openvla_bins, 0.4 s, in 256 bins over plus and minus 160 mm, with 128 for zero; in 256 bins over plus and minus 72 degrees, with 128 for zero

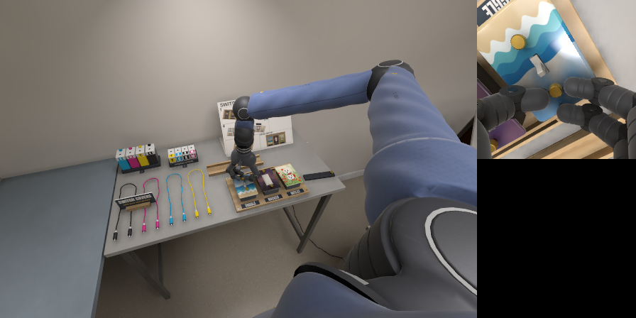R 21 91 947, 0 72 69, -94 -25 25, 10, tips 0 -19 158, 15 17 160, -15 11 158. Base. Head -32 43. Camera 1637, 0 -73 -69

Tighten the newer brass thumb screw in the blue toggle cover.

123 129 128 128 74 77 20 128 129 128 128 128 128 128 132 129 128 128 128 128 128
